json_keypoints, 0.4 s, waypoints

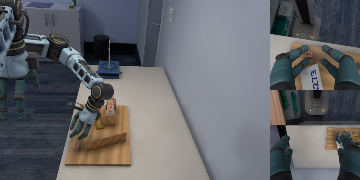R 284 -33 402, 0 0 -100, 0 100 0, 112, tips 19 -66 131, 19 66 131, -19 66 131, -19 -66 131. L 371 188 90, -49 -7 -87, -15 99 0, 29, tips 19 23 131, 19 -23 131, -19 -23 131, -19 23 131. Camera 508 -535 746, 11 85 -52, 99 -8 8
{"right": {"points": [283.8, -32.8, 521.8, 283.5, -98.9, 401.9, 283.5, 32.8, 401.7], "thumb": [18.6, -65.8, 131.2], "index": [18.6, 65.7, 131.2], "middle": [-18.6, 65.7, 131.2], "ring": [-18.6, -65.7, 131.2]}, "left": {"points": [429.5, 196.8, 194.8, 367.2, 212.7, 90.5, 374.4, 163.8, 90.5], "thumb": [18.6, 22.9, 131.1], "index": [18.6, -22.7, 131.4], "middle": [-18.6, -22.9, 131.0], "ring": [-18.6, 22.7, 130.8]}}

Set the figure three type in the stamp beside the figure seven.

{"right": {"points": [283.5, -32.9, 521.9, 283.2, -98.9, 402.0, 283.3, 32.8, 401.8]}, "left": {"points": [417.1, 171.8, 177.5, 355.2, 191.4, 73.6, 359.5, 142.0, 73.5], "thumb": [18.6, 23.3, 131.1], "index": [18.6, -21.9, 131.3], "middle": [-18.6, -23.3, 130.9], "ring": [-18.6, 22.6, 130.8]}}
